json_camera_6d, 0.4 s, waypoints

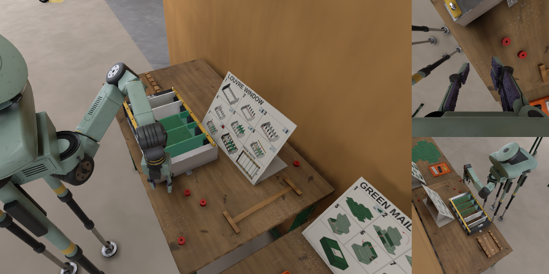R -155 166 868, -1 69 73, 100 2 -1, 46. Base. Camera 871, 0 -69 -72
{"arm": {"position": [-0.155, 0.166, 0.868], "rotation": [0.019, -0.727, 0.686, 1.000, 0.018, -0.009], "gripper": 0.046}, "base": [0.000, 0.000, 0.000]}

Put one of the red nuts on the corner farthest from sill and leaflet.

{"arm": {"position": [-0.085, 0.308, 0.806], "rotation": [0.293, -0.692, 0.659, 0.956, 0.213, -0.202], "gripper": 0.046}, "base": [0.000, 0.000, 0.000]}
